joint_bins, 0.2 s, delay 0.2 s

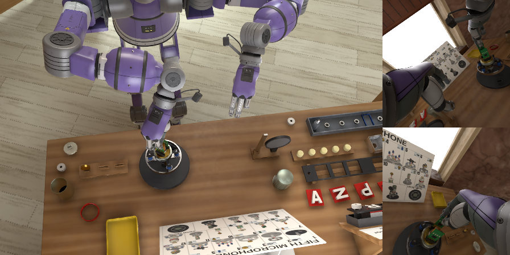R joints 138 13 -104 97 71 -99 120, 552 -21 215, 9 -3 -100, 77 -63 9, 0, tips 14 42 124, 24 52 126, 6 54 125, -10 42 57. L joints 110 81 -66 131 73 -60 35, 474 230 243, 20 -8 -98, -91 35 -21, 46, tips 15 -16 124, 24 -77 125, 6 -77 125, -10 -40 66. Torso joints 403. Base. Camera 988 -22 1147, -45 10 -89, 17 99 3

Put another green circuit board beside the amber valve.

127 127 127 128 127 128 130 0 128 128 128 128 128 128 128 128 128 128 128 128 128 128 128 128 128 128 128 124 128 128 128 128 128 128 128 128 128 128 128 128 128 128 128 128
